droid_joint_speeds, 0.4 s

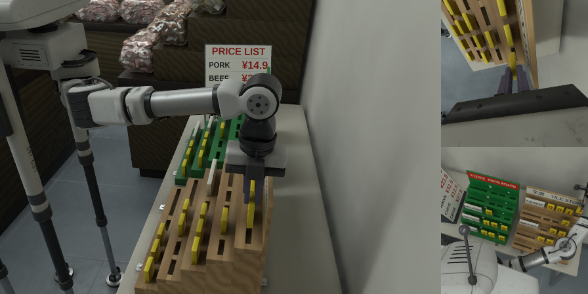R joints 62 106 -86 54 -79 101 -97, 779 -366 326, 2 0 -100, 100 0 2, 11. Torso joints 684. Base. Camera 761 -900 783, -8 84 -54, 99 12 3

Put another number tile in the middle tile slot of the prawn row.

[-0.06, 0.07, 0.02, -0.13, 0.02, 0.08, -0.05, 1.00, 0.000, 0.000, 0.000, 0.000]
